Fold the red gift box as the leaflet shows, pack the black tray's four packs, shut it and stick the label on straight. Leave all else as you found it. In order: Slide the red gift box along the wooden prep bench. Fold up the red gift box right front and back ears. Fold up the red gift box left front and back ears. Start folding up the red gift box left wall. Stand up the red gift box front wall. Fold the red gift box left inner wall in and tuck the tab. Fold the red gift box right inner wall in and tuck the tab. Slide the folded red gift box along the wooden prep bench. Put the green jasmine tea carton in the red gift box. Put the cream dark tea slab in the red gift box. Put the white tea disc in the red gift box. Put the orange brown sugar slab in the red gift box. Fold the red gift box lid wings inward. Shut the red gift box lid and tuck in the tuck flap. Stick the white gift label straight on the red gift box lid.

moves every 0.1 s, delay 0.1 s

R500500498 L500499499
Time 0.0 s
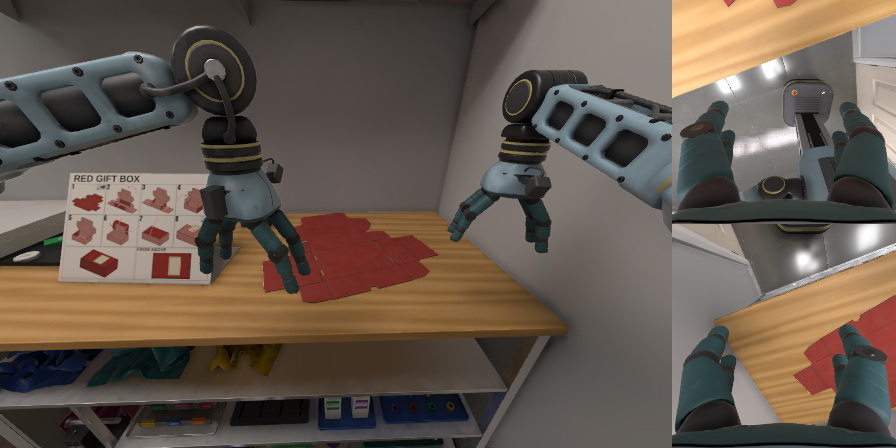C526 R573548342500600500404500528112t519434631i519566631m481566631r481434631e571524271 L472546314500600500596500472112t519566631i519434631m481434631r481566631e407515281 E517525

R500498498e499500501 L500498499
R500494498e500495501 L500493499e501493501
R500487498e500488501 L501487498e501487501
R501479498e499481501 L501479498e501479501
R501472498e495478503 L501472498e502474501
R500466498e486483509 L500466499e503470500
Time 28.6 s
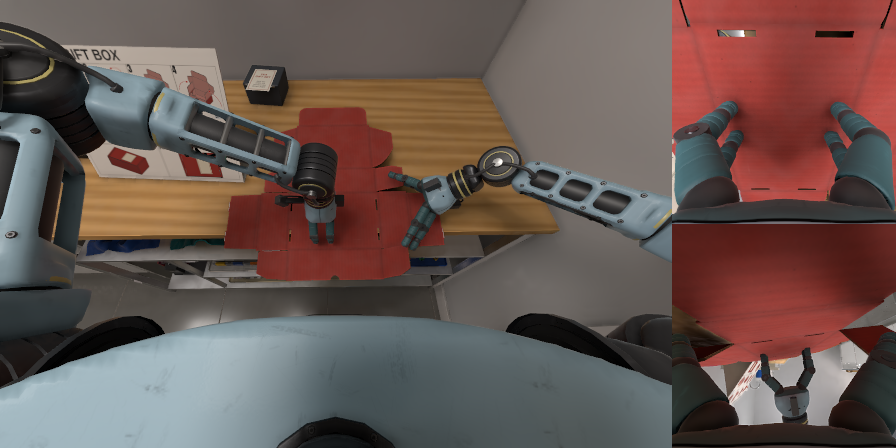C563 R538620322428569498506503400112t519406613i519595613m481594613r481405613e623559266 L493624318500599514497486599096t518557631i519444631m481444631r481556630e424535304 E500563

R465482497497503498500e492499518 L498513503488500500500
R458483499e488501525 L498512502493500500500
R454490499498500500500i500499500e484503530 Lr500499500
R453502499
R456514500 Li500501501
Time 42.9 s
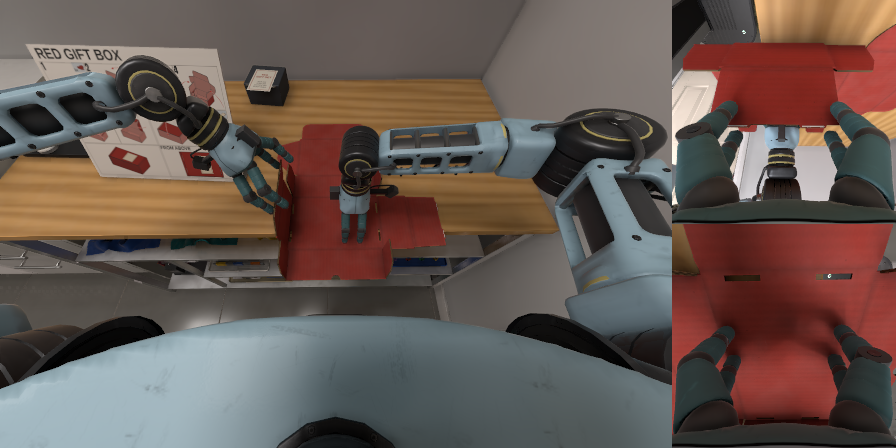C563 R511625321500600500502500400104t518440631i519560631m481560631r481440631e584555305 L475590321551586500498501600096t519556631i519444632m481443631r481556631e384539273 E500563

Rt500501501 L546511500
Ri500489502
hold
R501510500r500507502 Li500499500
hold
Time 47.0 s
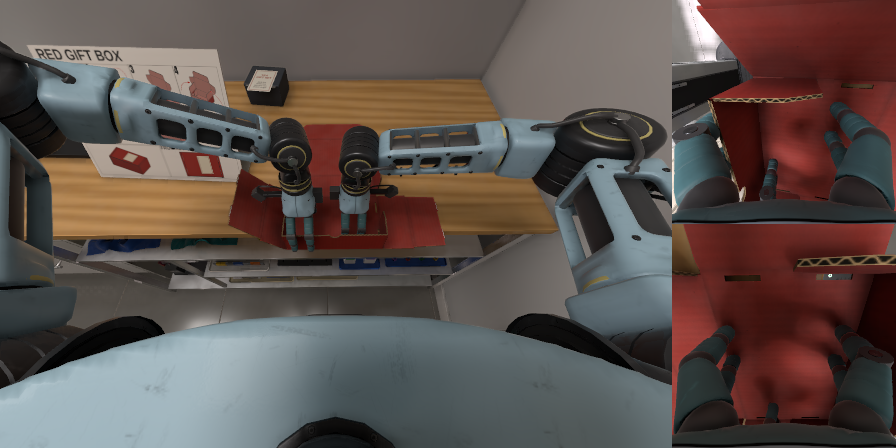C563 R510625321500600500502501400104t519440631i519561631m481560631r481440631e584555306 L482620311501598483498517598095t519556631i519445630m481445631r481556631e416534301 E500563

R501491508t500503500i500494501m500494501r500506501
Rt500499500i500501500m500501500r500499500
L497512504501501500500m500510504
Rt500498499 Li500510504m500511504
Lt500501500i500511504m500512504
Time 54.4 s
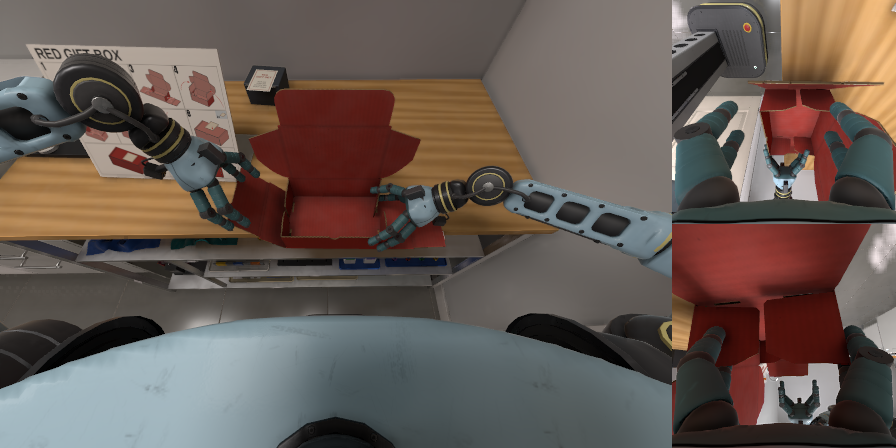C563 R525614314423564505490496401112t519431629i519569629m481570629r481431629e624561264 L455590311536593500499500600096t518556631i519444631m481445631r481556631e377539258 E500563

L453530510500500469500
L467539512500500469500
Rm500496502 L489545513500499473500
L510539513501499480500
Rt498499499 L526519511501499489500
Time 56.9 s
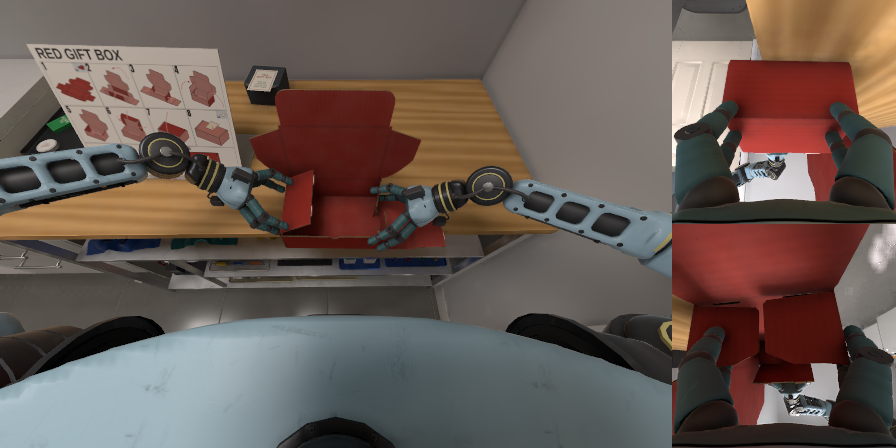C563 R526614315424564505490496401112t519431629i519569629m481569629r481431629e624561264 L470607318573568501498500600096t518556631i519444631m481442630r481557631e380544267 E500563

R497506503m500494502 L511510503500502541500m500504501e537468550
R498506503497503501500 L510512504501501544500t500500501r500495501e549466555
L509514505501501544500m500501501e561465556
Rt499501500 L506515506501500539500
L503518506501500530500m500501501
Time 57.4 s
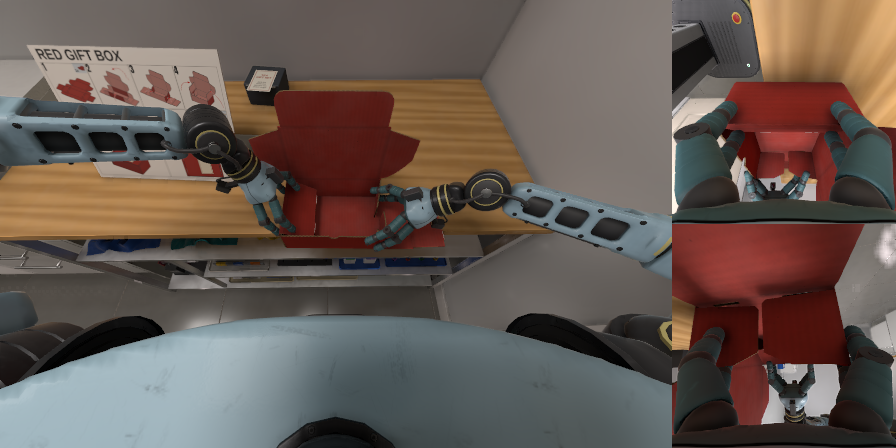C563 R524614315424564509485496401112t518430629i519569629m481569629r481431629e624561264 L472611319528596499500501600097t519556631i519443631m481445631r481556631e394531285 E500563

Rt500501500m500494503 L501517506501501523500t499500500i500502501m500501500
L499511505500501522500i500504501m500501500
L498506505500501526500
R498505503m500493503 L498502505501500531500i500505501r500500501
Rt500501501 L498500504501500534500r500501500
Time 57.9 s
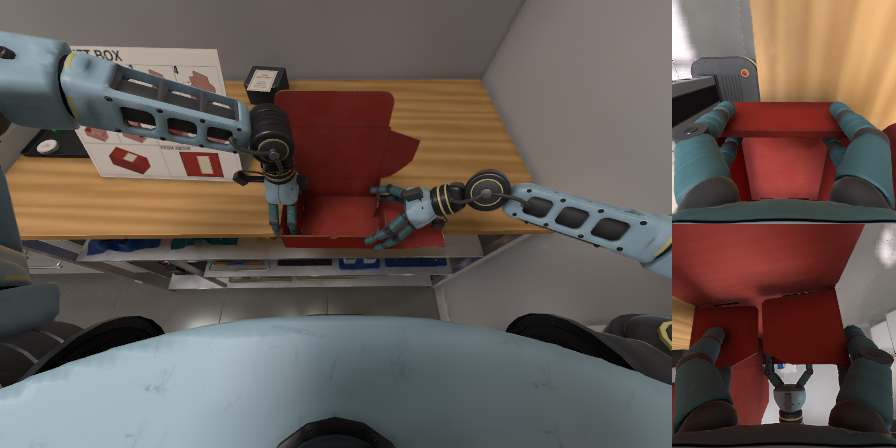C563 R524614315424564509485496401112t518430629i519569629m481569629r481431629e624561264 L472615320490599499500501600098t518556631i519442630m481444631r481554632e414525298 E500563

Rr500499500 L497499504501500537500i500504501
Rt500502501 L496501503501499536500t497501499r500501500
Rt500502501 L496503502r500501501
L496503501507500516500t497502499m500501503r500501502
Rt500502501 L498497500520503503500t496501499
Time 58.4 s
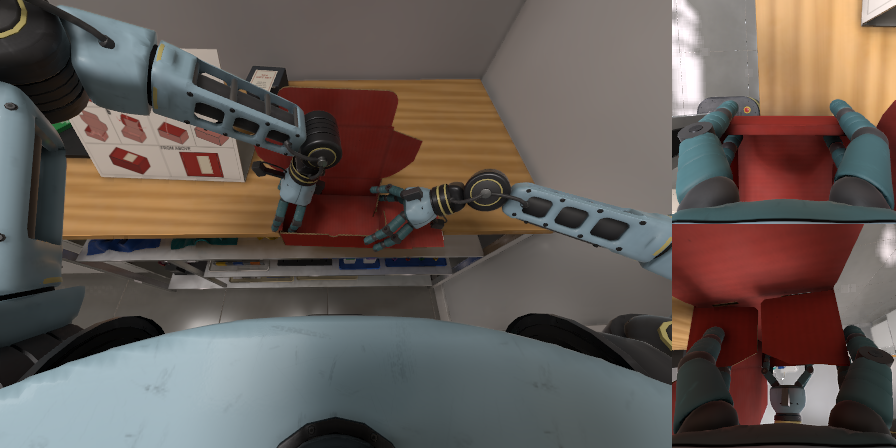C563 R524614315424564509485496401112t518430629i519569629m481569629r481430629e624562264 L471614321458591500502501600096t521556632i519444632m481444629r481555630e434524303 E500563

L500492499530509492500i500502499r500501501
L502491498533517487500t498500500i500501499r500501500
L503496498526521486500t501500500i500499499m500506502
L502503499516518489500m500507502r500500499
Rm500495502 L500509501506513492500i500497499m500507502
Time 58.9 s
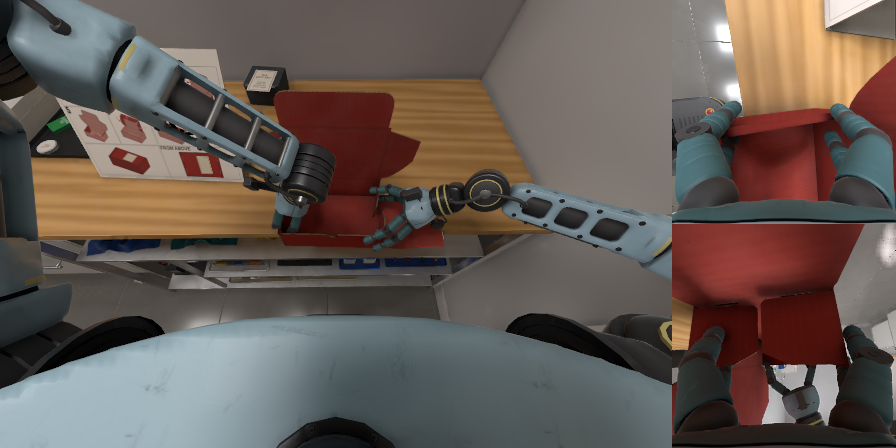C563 R524614315424564510484496401112t519431629i519569629m481568630r481431630e624562264 L472611321467587536514467593093t517556631i519448631m481440631r481556632e431514298 E500563

Rt499502501 L499513502499507496500i500497499m500505501e495502500
Re498499505 L499510502492502497500i500497500
Rt499503501 L500500501483498494500
L501490503472496491500t500497501m500499499
Rr500499499 L501481505461496489500m500497498
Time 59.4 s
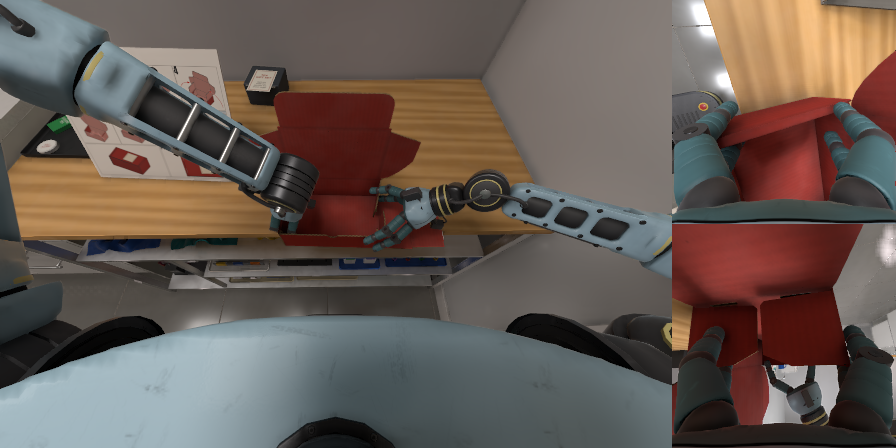C563 R524615315424564510484496401112t519431629i519569629m481569629r481431630e624561264 L473613321479591536519468593099t519560629i519444631m481448633r481556631e426514297 E500563

L502479506459494487500t500494502m500496498
L505485505468490484500t500493503m500497499
L505494503483487485500
Rm500495502r500498499 L504504499498490489500t499493503m500499500
L502511497505494493500i500501500
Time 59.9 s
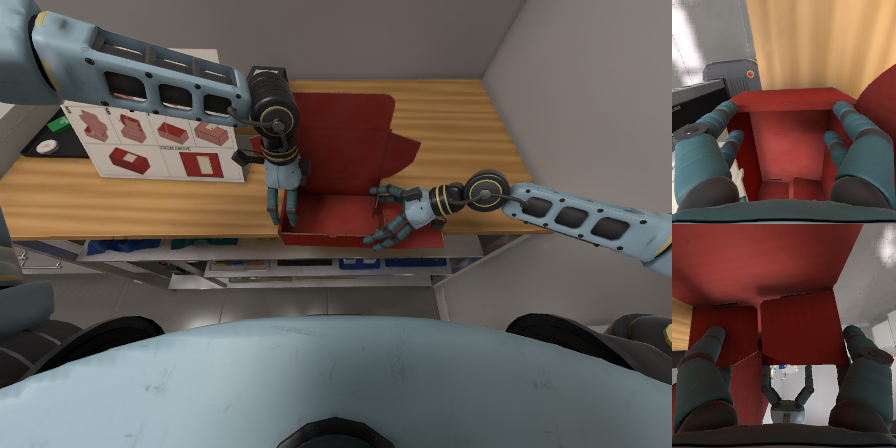C563 R524615315424564510484496401112t518431629i519569629m481569630r481432630e624561264 L475606321495600495507506600099t519559630i519443631m481445631r481556631e414520295 E500563

Rr500497499 L501514497t499492502
L500513498501500498500t499491502
L500513499t499491502i500501501
Lt499491502
Rr500497499 Lt499490502i500502502
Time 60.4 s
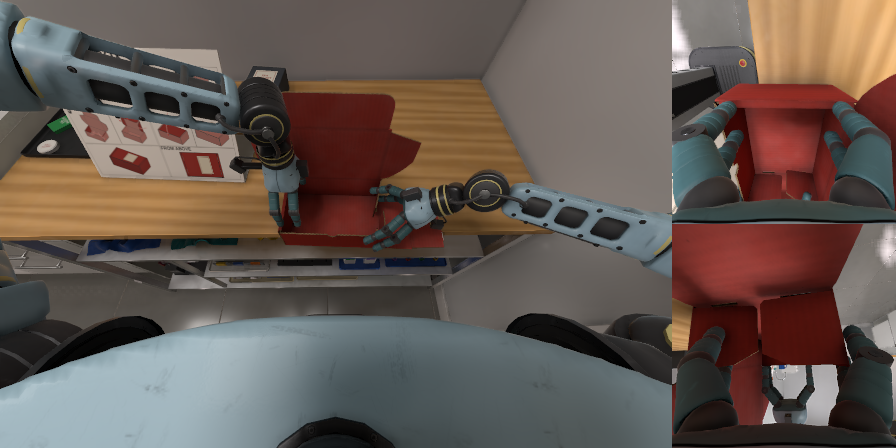C563 R524615315424564510484496401112t518431629i519569629m481569630r481432629e624561264 L476606321501600501502499600100t519559631i519443630m481444631r481556631e412520294 E500563

Rt500503502m500496502
Li500502503
L500512498t499489502
L500507499i500503503
L501501501499501498500
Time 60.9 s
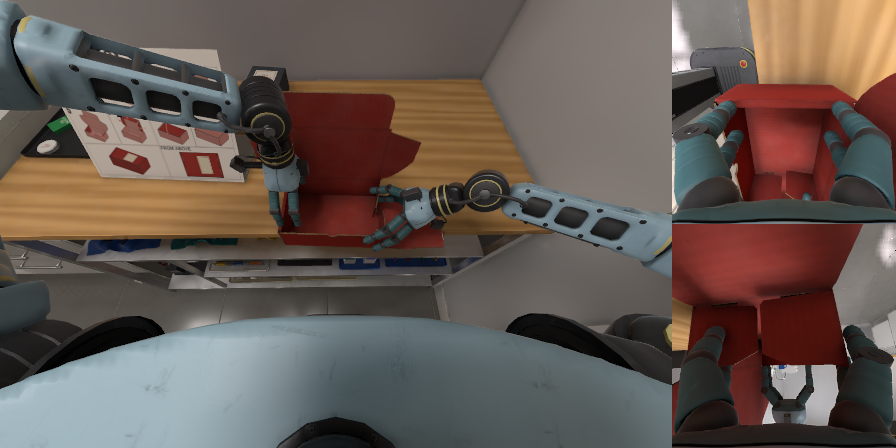C563 R524615315424564510484496401112t519431630i519569629m481569630r481431630e624561264 L476606321500600500502500600099t519558631i519442631m481444631r481556631e412520294 E500563

Rm500496501 L501494501t498489502
L501488501500501498500i500504501
L500488500
Rt499502500 Lt501504499i500500499
Lt501508498
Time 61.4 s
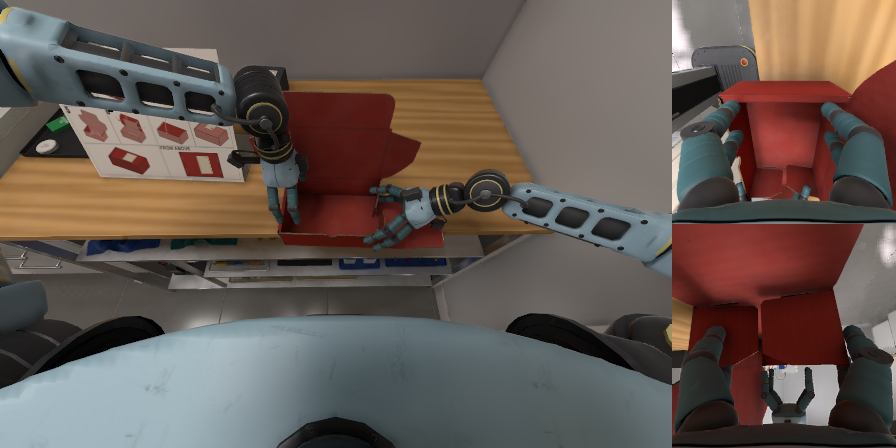C563 R524614314424564510484496401112t519431630i519569629m481569629r481431630e624561263 L476603321501600500503500600085t517547633i519446633m481444631r481556631e411519293 E500563

hold
Rr500496499 Lt501505499i500499499
Rm500496502
Rr500496498 L500500500
Rr500497498
L499500500
hold
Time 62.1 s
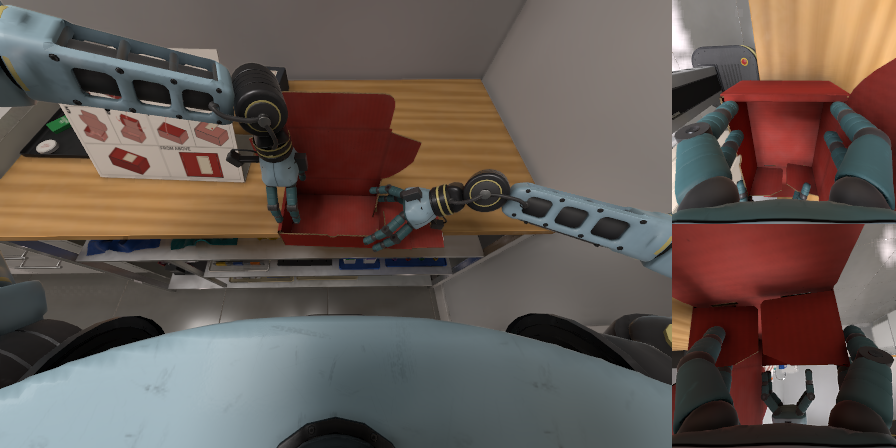C563 R524615314424564510484496401112t519431629i519569629m481569629r481431630e624561263 L476602321502600500503500600096t519556631i519444631m481444631r481556631e411519292 E500563

hold
hold
Rt499502501 L491505500
Rr500496498 L485510501
L485518501500500501500
L491525500500500502500
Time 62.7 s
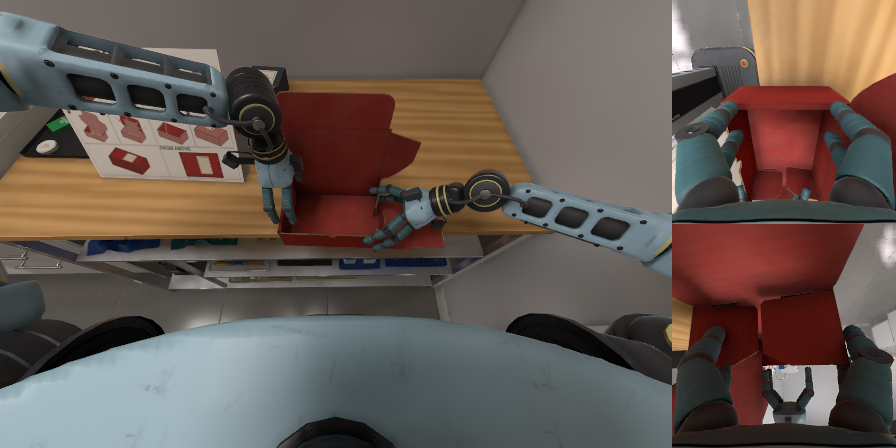C563 R524615314424564510484496401112t519431629i519569629m481569629r481431630e624561264 L474604321502600500503500600096t519556631i519444631m481444631r481556631e409519292 E500563

L498532500
L502534501500500503500
L501524502500500509500e525503514
L500512503501500517500
L499502502501500526500
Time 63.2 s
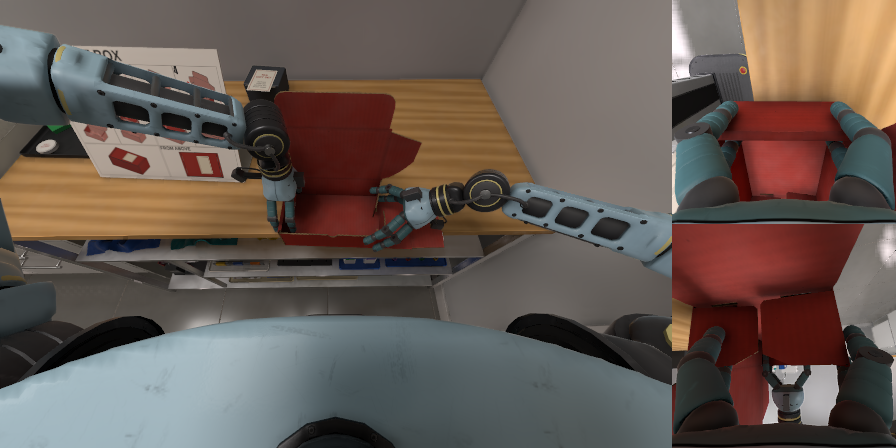C563 R524614314424564510484496401112t519431629i519569629m481569630r481431629e624561263 L472616321495600499503501600096t519556631i519444631m481444631r481556631e412523295 E500563

Rr500496498 L499498502502500532500
L500496501502500535500
L500496501502500534500t499500500
L501497500501500524500
Rt499502502 L499499500503501511500t499500500i500499500
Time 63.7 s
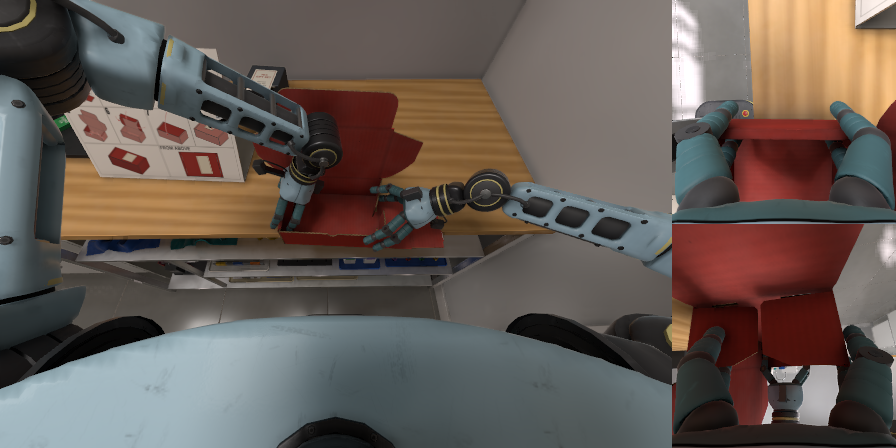C563 R524614314424564510484496401112t519431629i519569629m481569630r481431629e624561263 L470614322453588501503500600095t519556631i519444631m481444631r481556631e435521302 E500563

L498497499514504498500
Rr500497499 L498494498526508491500
R499505502497500500500 L500491497533516486500
Rm500496501 L503492496530522484500
L503498496519521486500m500506502
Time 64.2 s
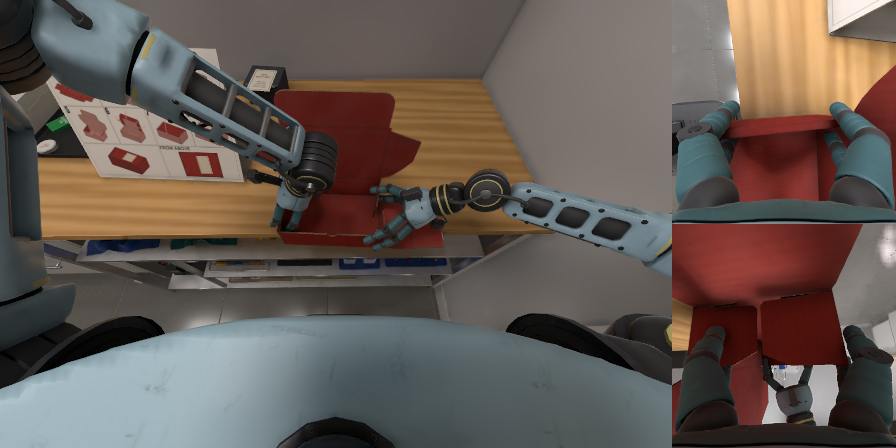C563 R524614314424564510484496401112t519431630i519569629m481569630r481431629e624560263 L470612323459588524509477597094t518556631i519446632m481439630r481556631e436514298 E500563

Rt499503500m500497501r500497499 L502505499508516490500i500497499m500507502
L500510501500509495500m500506502
L499512502495505498500i500499500m500505501e496504502
L499510502i500501500
Lt500499500
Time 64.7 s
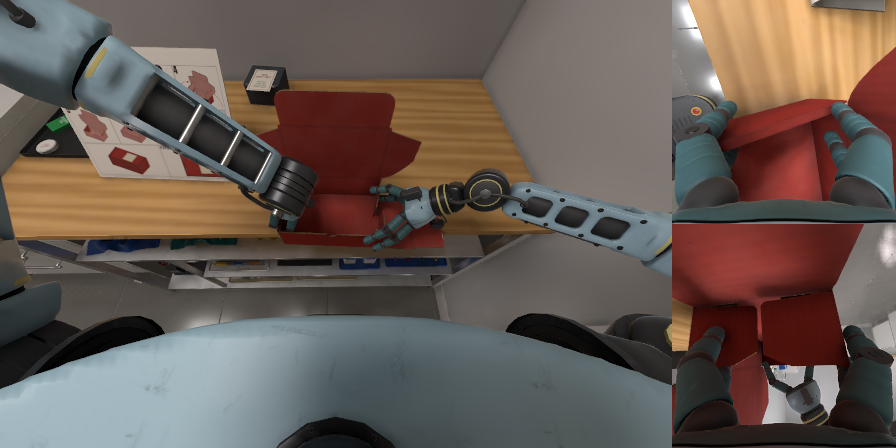C563 R524614315424564510484496401112t519431629i519569629m481569629r481431629e624561264 L472613323478588543523462590098t518557631i519443631m481445632r481556631e431511296 E500563

Lm500501500
Rr500498499 Lt500497501m500499500
Lt500496502
Rm500497501 Lt499496502m500498500
Rt499503502 L498504502t499495502m500498500
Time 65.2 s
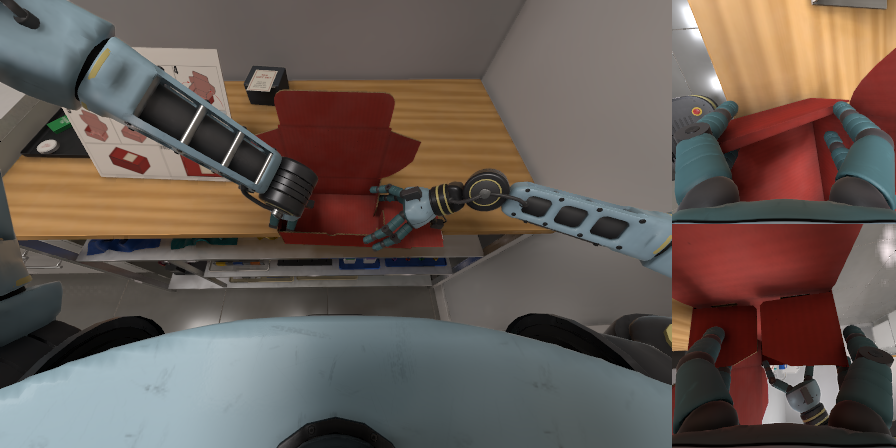C563 R524614315424564510484496401112t519431629i519569629m481569630r481430629e624561264 L472614323479588543524462589098t519558630i519444631m481447632r481556631e431511296 E500563

L498502502500502499500m500497500e492504501
Rm500498501r500498499 L498501501501502499500t499495501e489506502
L497501501501503499500t499495501m500497499e487507502
Rt499503501r500498499 L497501501500503499500m500497499e489505501
Rt499503501m500498501r500498499 L497501501500503500500e492504501
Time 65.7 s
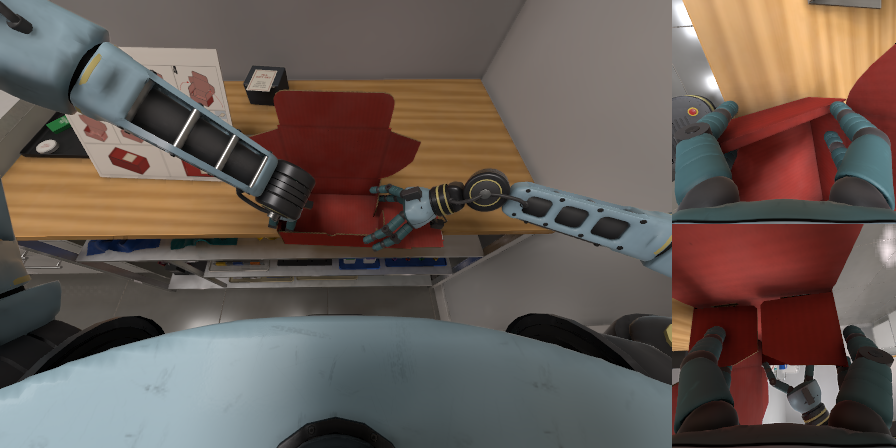C563 R524614315424564510484496401112t519431630i519569629m481569630r481431630e624561264 L472614323481587545524460588095t519555631i519444631m481445632r481556631e429512296 E500563

Rm500498501 Lt499497501
Rm500498501 L496502500
L496503500498502501500m500498499
L497505501496502502500
L497507502494502502500t498498500
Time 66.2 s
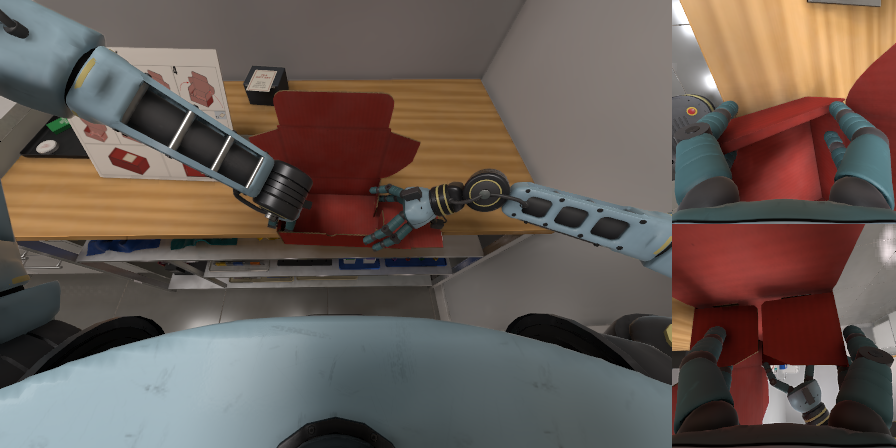C563 R524615315424564510484496401112t518432630i519569629m481569629r481432630e624561264 L472614323482587546525459588095t519555632i519444631m481444631r481556631e427513296 E500563

L497508502493502503500m500497499
Rt499502500r500496498 L497509502
hold
Rr500497499 L497508502495502502500t498495502m500495499
hold
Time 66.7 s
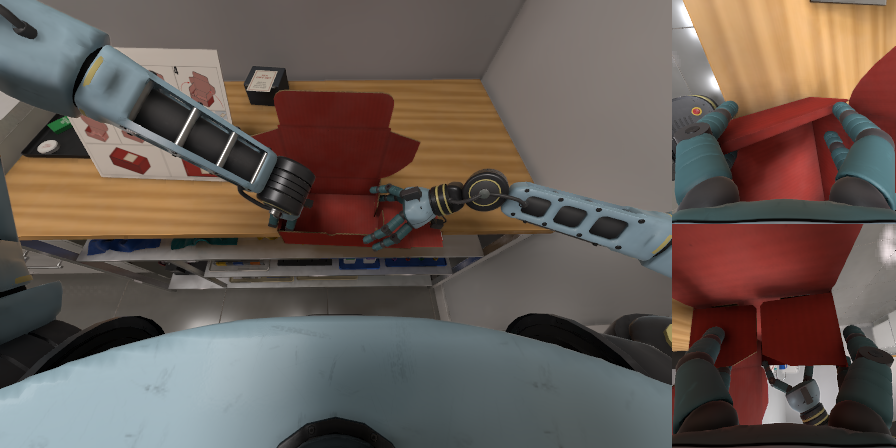C563 R524615315424564510484496401112t518430629i519569629m481569630r481430629e623561265 L472614324480588543525462589098t519558630i519444631m481446631r481556631e427514297 E500563

Lt498494503m500494499
R499504502t499503502
Rm500499500 L497507502493502501500t498493502
L499500503486499497500m500493498e478511500
Rr500499499 L500492503476496493500t498492502
L500484505463495491500m500494498e462521498
L501479505455495490500t499492502m500501500
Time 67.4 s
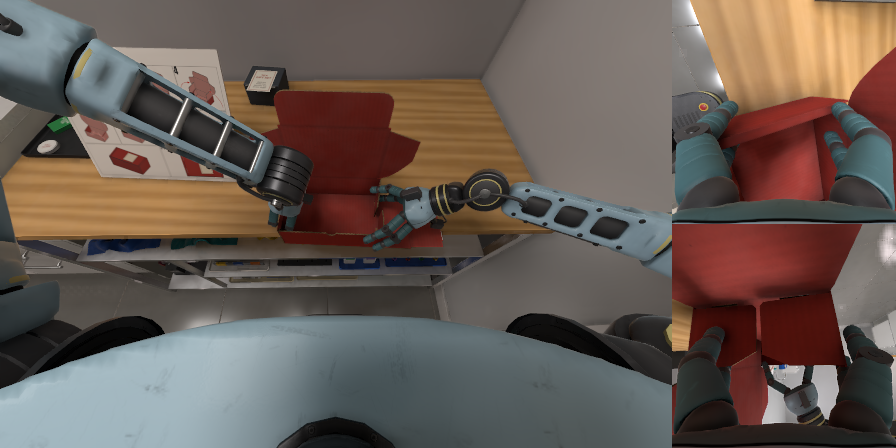C563 R524615315424564510484496401112t518430629i519569629m481568630r481430629e624561264 L472612323481592535522469593097t518557631i519444631m481441630r481556631e423515297 E500563

Rt499504502m500500501r500498500 L504482504461492487500m500503501
Rm500500501r500498500 L506490502474488485500m500504501
Rm500500501 L505501499491489487500m500503501
Rm500499500 L503508497503493490500t500494501
L502512496506497494500t501494501
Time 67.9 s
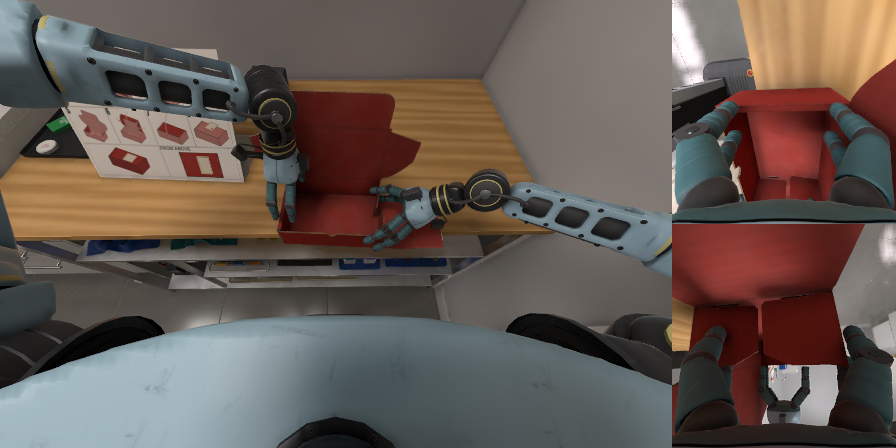C563 R524615315424564510484496401112t519432630i519569629m481570630r481431630e624561263 L474606324497600495508506600096t518556631i519444631m481443631r481556631e413522295 E500563

Rt499502501 L501513497
L501512498
Rm500499500r500498498
hold
Rt499503500m500499500 Li500500501
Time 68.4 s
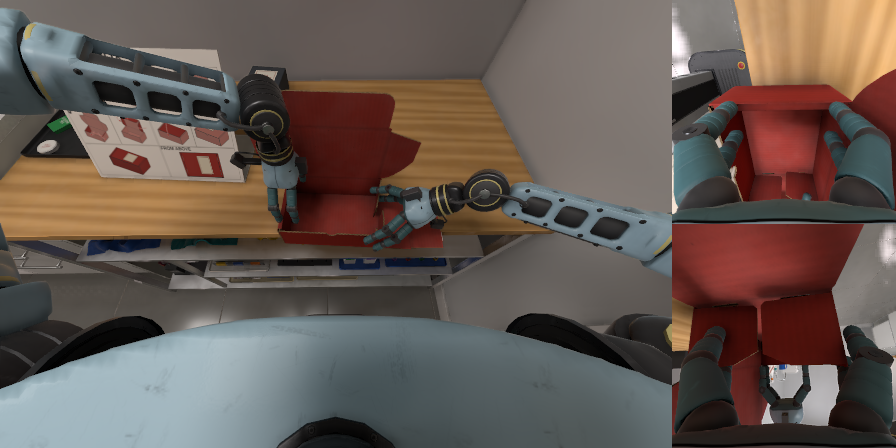C563 R524615315424564510484496401112t519431630i519569629m481569629r481431630e624561264 L475607324501600501506499600095t519555631i519444630m481444631r481556631e411522294 E500563

hold
Lt500495502i500500502
hold
R499497502495500501500 Lt500496502
R499486502494500501500 Lt500496501
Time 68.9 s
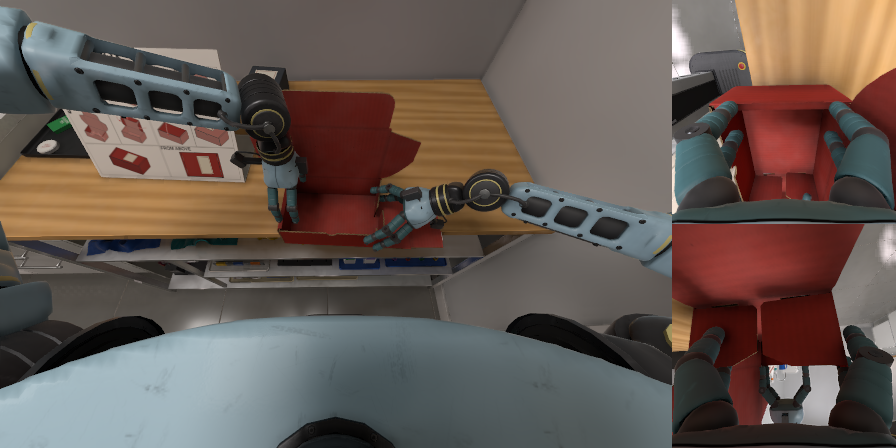C563 R524615315424564510484496401112t519431629i519569629m481569629r481431629e624561264 L475607324500600501506499600095t519555632i519444631m481444631r481556631e411521294 E500563

R500477502493500502500t500503502
R501471501493500502500m500500501 L500511498
R509475498494500501500t500500501m500501500r500500501 L500502497
R521481497t500498500r500501501 L502489495499498498500t499498501
R530490499500500499500t500498499 L515486495
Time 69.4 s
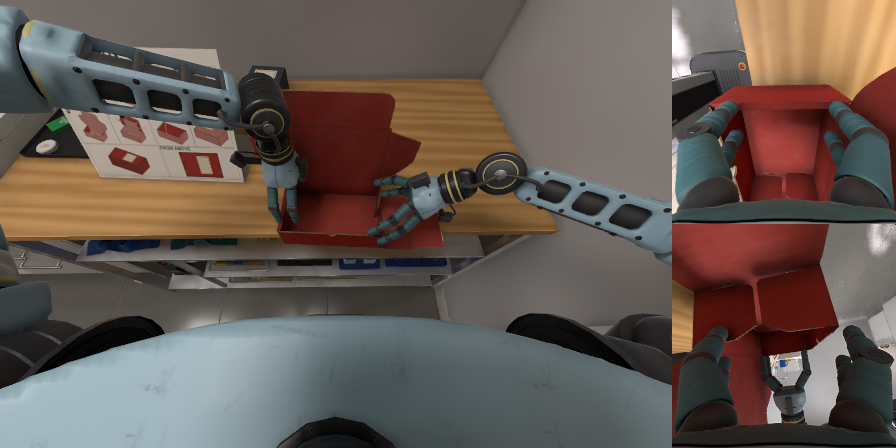C563 R525607315423564505483487402112t518434631i519569629m481569630r481429628e625558263 L475606323500600500506500600095t519555632i519444631m481444631r481556631e411521294 E500563

R534497501503500498500t500498499 L532487495500499500500t500499500
R534501504505499497500 L541505496t500502499i500500499
R534504507506499496500 L541525498t500503499
R534505509506500495500 L530545500e537518520
R533505509506500495500 L516557500
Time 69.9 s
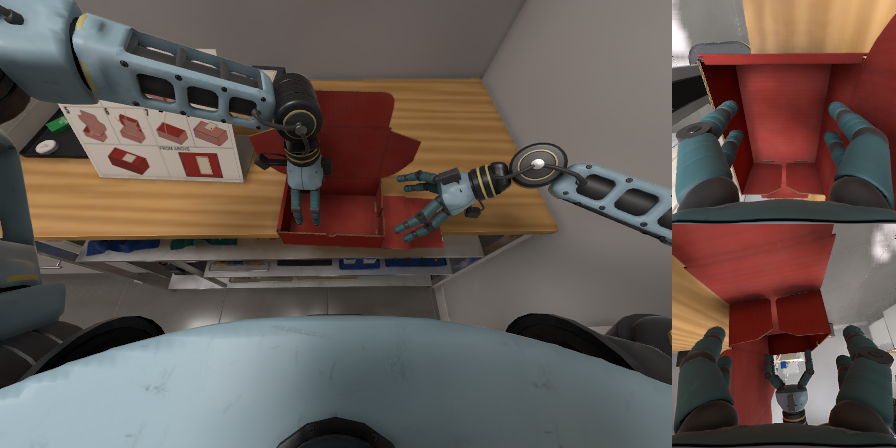C563 R540605316425566507483492402112t518431630i519569629m481569629r481430629e627553254 L488608322499600499505501600095t518555632i519444631m481444631r481556631e420521298 E500563

R529504508505500495500 L505554499
R523503505505500496500 L500543498
R515502503 L499527498
hold
R503501500
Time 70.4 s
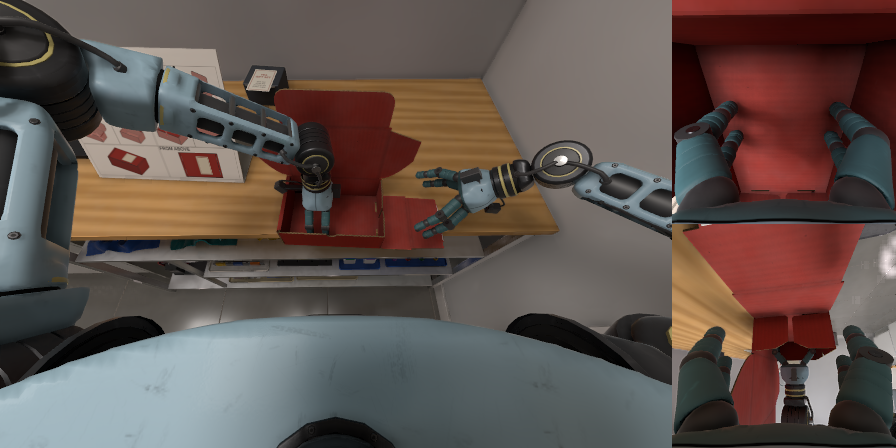C563 R551606319429569512483500401112t518431630i519569629m481569629r481430629e628550249 L491625322500600500505500600096t518556631i519444631m481444631r481556631e429530303 E500563

hold
hold
R499500500
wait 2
R499499499
R499499498 Lt501500499
R499499498 Lt501501500r500500501
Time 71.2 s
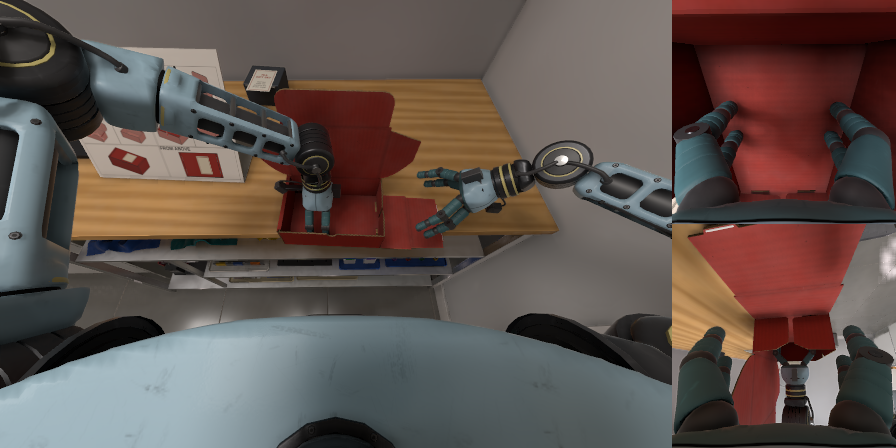C563 R551607319429569512483500401112t518431630i519569629m481569629r481430629e628550249 L491625322500600500505500600096t518556631i519444631m481444631r481556631e429530303 E500563

hold
R499499499
hold
hold
R519505499508502496500t500510502i500492502m500490502r500510502 L499507499499499500500
R539511498516505492500t500513502i500489502m500488502r500512502 L499509499
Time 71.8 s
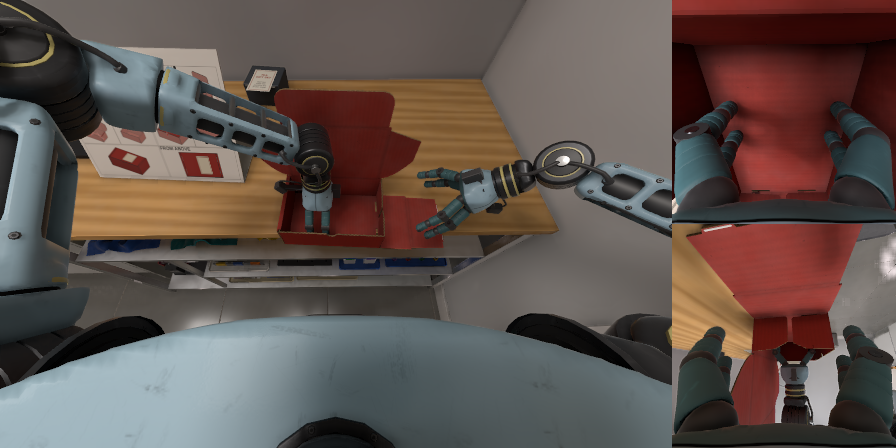C563 R551606319429570512483500401112t518431630i519569629m481569629r481430629e629550249 L491625322500600500505500600096t519556631i519444631m481444631r481556631e429530303 E500563

R554515497522507490500t500508501i500492501
R556518497523507489500t500504499i500494500r500506500 Lt499500500i500501501m500501501
R542521498518505492500t500502500i500495501m500496501r500505501
R525526499511502496500t500511502i500482503m500483503r500517503 Lr500499500
R512529499506500499500t500505501i500493501m500493501r500507501
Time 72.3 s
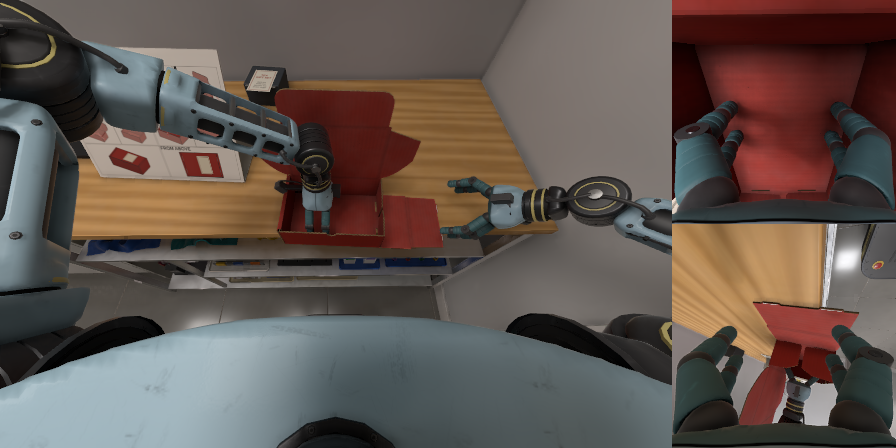C563 R570612319439570536477528407099t518443631i519558631m481557631r481443631e629541236 L491625322500600500505500600097t519557631i519444631m481444631r481557631e429530304 E500563

R506529499504500501500t500510501i500486501m500486501r500515501
R499524500t500495499i500507498m500508498r500492498
R490517500m500509498 L499510499500499500500m500501500
R480510501 Lt500499500
R473503501t500497499i500505499
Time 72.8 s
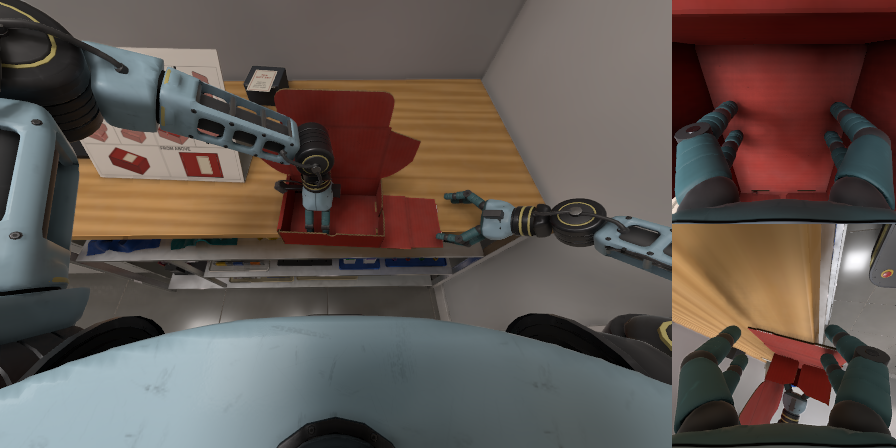C563 R571623319439568541477534409091t518446632i519553632m481552632r481447632e629544238 L491625322500600500505500600097t518556631i519444631m481444631r481556631e429530304 E500563

R477492502498500500500
R484479503496499501500m500506499
R483461505492498502500e500499499
R478448506487497502500m500502499e500502504
R468444508483495501500
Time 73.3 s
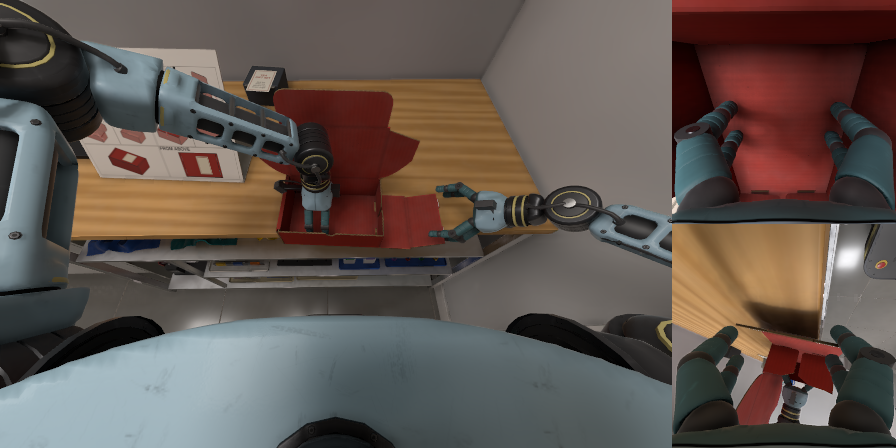C563 R564616320437570535479528406096t518444631i519556631m481557631r481444631e628544239 L490625322500600500505500600097t519556631i519444631m481444631r481556631e428530304 E500563

R461446508480493499500m500499500 Lr500499501
R453453506481491500500
R448458502484490502500i500499501
R442465500489491504500 Lt500499501
R438471498495492506500
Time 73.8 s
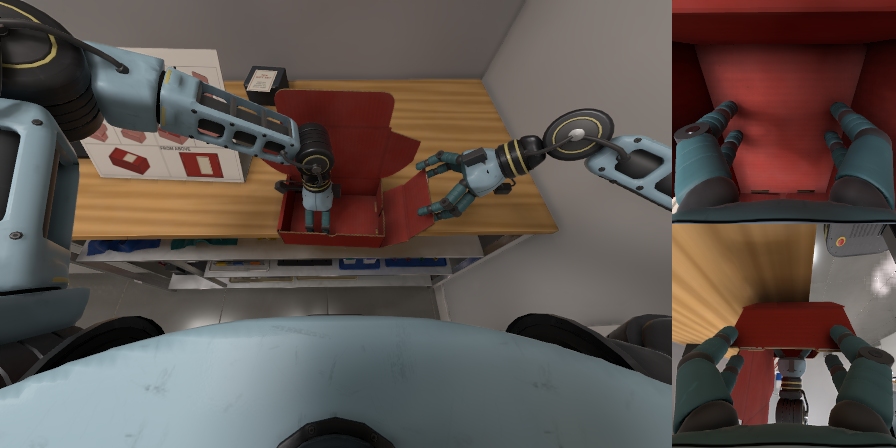C563 R549597321435575511489505401096t518444631i519556631m481556631r481444631e628550253 L491625322500600500505500600097t519556631i519444631m481444631r481556631e429530304 E500563

R435480499498495506500 Lr500499501
R434490499500498506500
R439504500500500505500 Lm500502501
R450517501i500501500 L499509499499499499500
R480526500 L498508499499499495500t500499500
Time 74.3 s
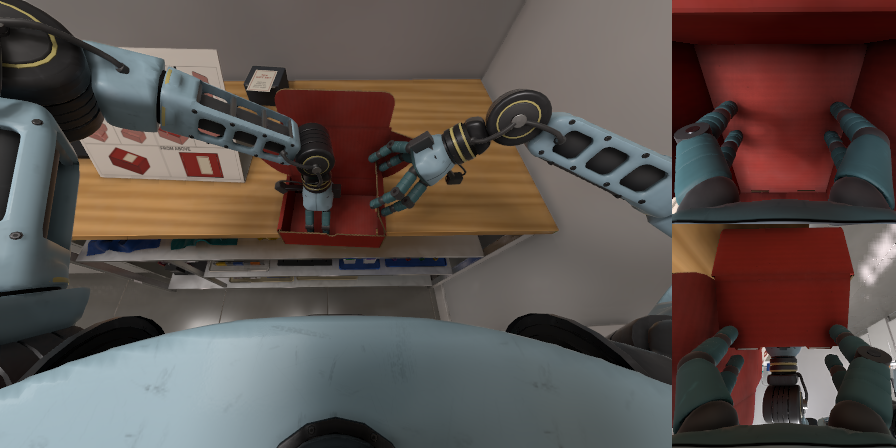C563 R523590320429571502496500400095t518444631i519556632m481556631r481444631e621557272 L491625322500600500505500600097t519556631i519444631m481443631r481556631e429530304 E500563

R511531499 L497508499499499490500i500502500
R538535498501500502500 L497507499499499486500r500499500
R549538497501500503500 L497506499499499484500m500501500
R537534498500500504500i500499500 L497506499498499483500m500499499r500500499
R518528499500500503500i500498500 L497506499498500483500i500502502
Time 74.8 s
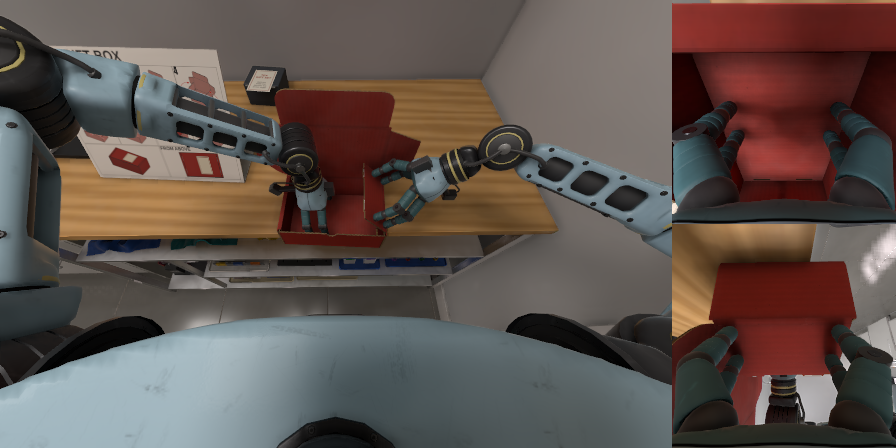C563 R526602320427568503497500400098t518444631i519558631m481556631r481444631e623560267 L491625322512599500504500600097t518556631i519443630m481445632r481555632e422531302 E500563

R501516500500500500500 L497506500498499482500t500498501i500502502r500501500
R493506500500500497500 L497506500499499483500r500501500
R492502500r500501501 L498507499499499487500
Rm500499501r500502501 L499508499
Li500504502
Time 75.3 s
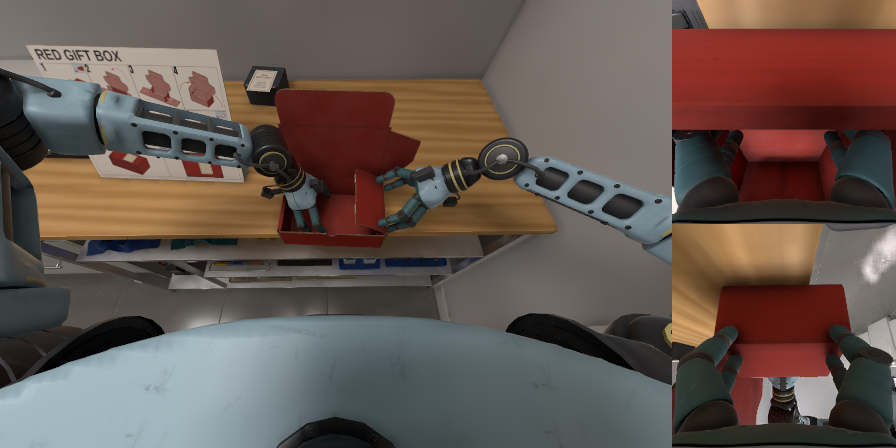C563 R529608320426567503496500400096t518444631i519556631m481557631r481442631e623561265 L490624323534594499504500600097t518556631i519443631m481444631r481556631e410536298 E500563

Rm500498501r500503501
hold
Rm500497501r500504501
R496503500499500492500 Li500505501
R493505500498499479500i500501500
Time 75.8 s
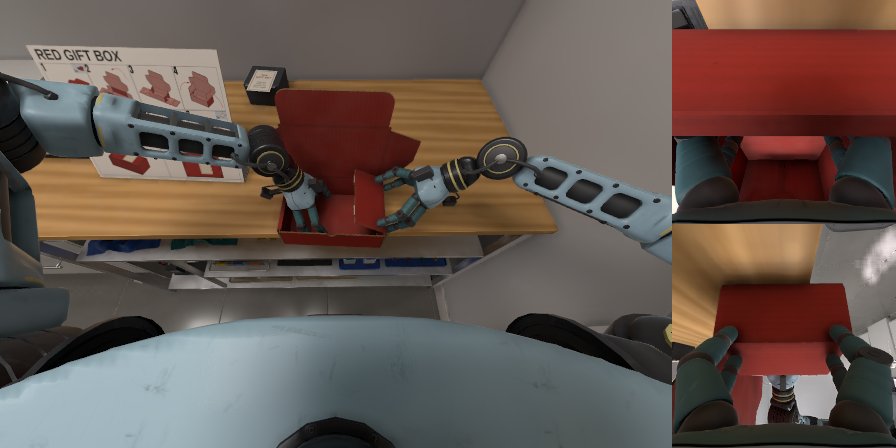C563 R529608320427568503497500400096t518444631i519556631m481557631r481442631e623561266 L490624322534594499504500600097t518556631i519443631m481444631r481556631e408536297 E500563

R490508500498499467500r500505501e479499543
R489510501498500459500 Lt501498501
R489512502498500456500m500498500 Li500505502
R490514502498500456500m500499500r500506501
R493516502499500461500i500499500r500506501
